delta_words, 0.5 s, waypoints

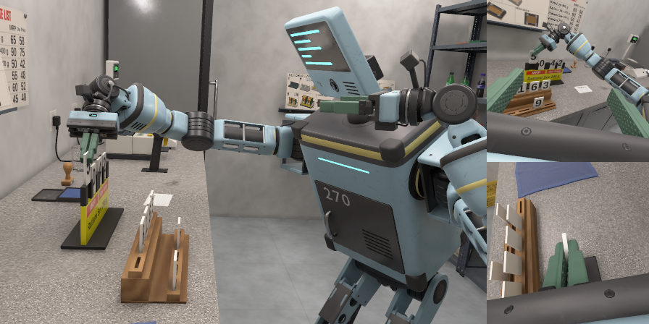R -342 227 985, 8 65 -75, -99 0 -11, 4. L 187 58 859, -86 7 50, 50 -5 87, 110. Base. Camera 439, 2 21 98, 100 -7 0

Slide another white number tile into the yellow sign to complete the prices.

R down 12 ccw 1 close 4 L right 1 near 1 B500500500
